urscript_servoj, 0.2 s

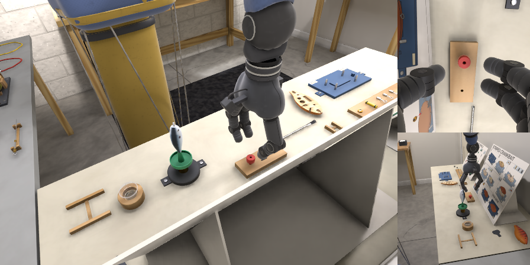R joints 99 9 -120 93 -62 10 -7, 735 68 95, -6 0 -100, -100 0 6, 47, tips 0 -35 177, 15 34 178, -15 34 178. Torso joints 828. Base. Camera 1037 -197 484, -68 30 -66, 48 87 -10
servoj([1.7257, 0.1593, -2.0873, 1.6221, -1.0824, 0.1808, -0.1139])
rq_move(176)
set_thumb([0.000, -0.035, 0.177])
set_index([0.015, 0.034, 0.178])
set_middle([-0.015, 0.034, 0.178])
set_torso([0.828])
set_base([0.000, 0.000, 0.0000])

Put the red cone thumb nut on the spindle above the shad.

servoj([1.6892, 0.1530, -2.0980, 1.5940, -1.0711, 0.1722, -0.1239])
rq_move(193)
set_thumb([0.000, -0.030, 0.177])
set_index([0.015, 0.029, 0.178])
set_middle([-0.015, 0.029, 0.178])
set_base([0.000, 0.000, -0.0002])
